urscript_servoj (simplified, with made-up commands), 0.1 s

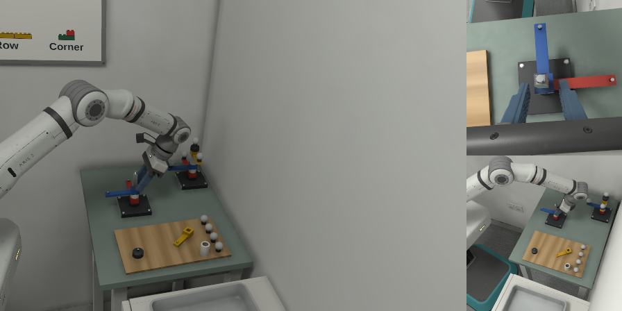R joints -38 56 67 14 84 24, 487 401 94, -49 -9 -86, -17 98 0, 37. Torso joints 492. Camera 438 -899 968, 23 84 -49, 97 -18 14
servoj([-0.6646, 0.9704, 1.1758, 0.2369, 1.4741, 0.4104])
rq_move(170)
set_torso([0.492])

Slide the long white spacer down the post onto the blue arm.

servoj([-0.6564, 0.9661, 1.0878, 0.2239, 1.5691, 0.4100])
rq_move(163)
